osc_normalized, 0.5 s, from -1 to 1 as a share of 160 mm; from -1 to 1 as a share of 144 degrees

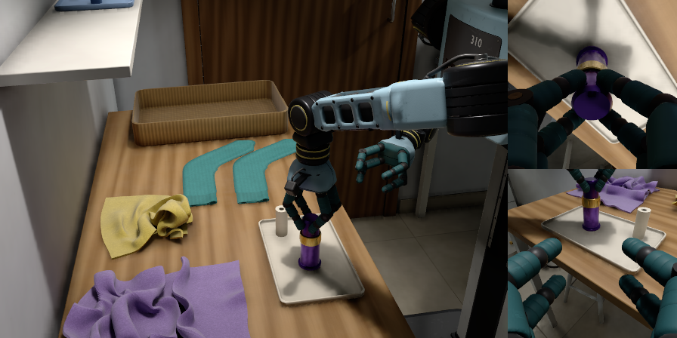R 278 -24 877, 75 63 -21, 65 -76 0, 49, tips 19 -33 131, 19 32 131, -19 33 131, -19 -33 131. L 458 131 888, 0 0 -100, 76 -65 0, 7, tips 19 11 130, 19 -13 130, -19 -13 130, -19 12 130. Base. Camera 676 950 1466, -12 -87 -48, -99 15 -3

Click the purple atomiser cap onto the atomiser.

[0.000, 0.000, 0.000, 0.000, 0.000, 0.000, 0.12, 0.000, 0.000, 0.000, 0.000, 0.000, 0.000, 0.000, 0.000, 0.000, 0.000, 0.000, 0.000, -0.028, 0.009, 0.274, 0.000, 0.000, 0.000, 0.20, -0.004, 0.161, 0.008, 0.000, -0.165, 0.015, 0.000, -0.172, 0.014, 0.000, 0.167, 0.014, 0.000, 0.000, 0.000]
